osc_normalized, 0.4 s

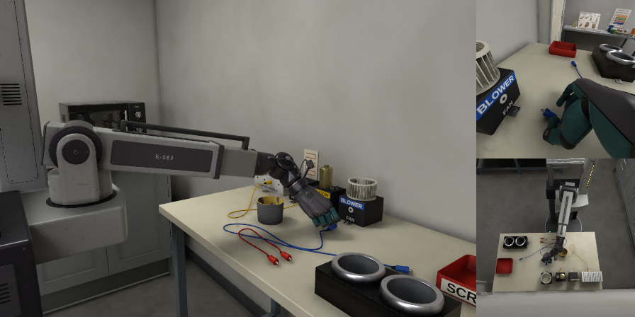R 696 -232 875, 51 -3 -86, -15 -99 -5, 9, tips 17 28 104, 17 68 105, 6 36 87, -9 32 78, -18 32 70. Base. Camera -99 -909 1297, 55 81 -21, 83 -56 -1

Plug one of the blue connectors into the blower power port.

[0.034, -0.013, -0.124, -0.007, -0.007, 0.000, 0.79, 0.000, 0.000, 0.000, 0.000, 0.000, 0.000, 0.000, 0.000, 0.000, 0.000, 0.000, 0.000, 0.000, 0.000, 0.000, 0.000, 0.000, 0.000]
